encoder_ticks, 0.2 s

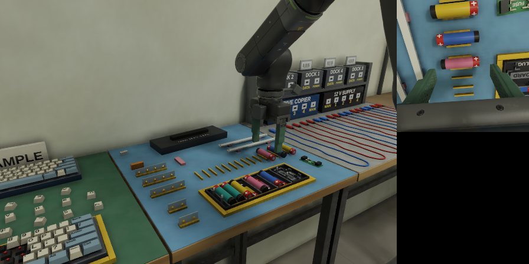R joints 4 38 89 1 53 86, 536 -101 48, 0 1 -100, -100 1 0, 80. Torso joints 429. Base. Camera 17 410 337, 82 -46 -34, -50 -87 -2
2099,2480,3063,2054,2651,3022,80,429,0,0,2048

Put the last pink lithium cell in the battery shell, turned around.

2106,2484,3055,2050,2651,3017,80,429,0,0,2048
